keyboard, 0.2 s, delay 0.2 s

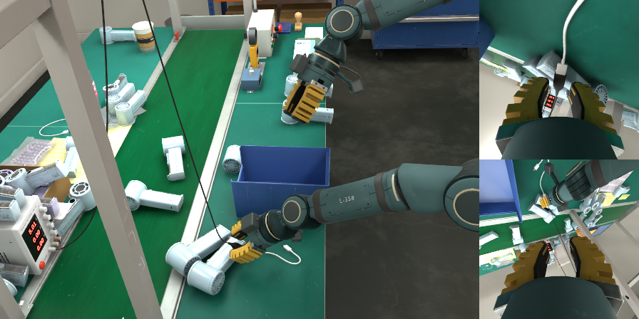R 72 543 849, -53 74 -41, 24 -33 -91, 34. L -71 824 756, -73 65 21, -6 25 -97, 33. Camera 1629, -5 61 79, 100 8 0

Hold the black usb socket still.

R> x2 L> a2 f1 x2
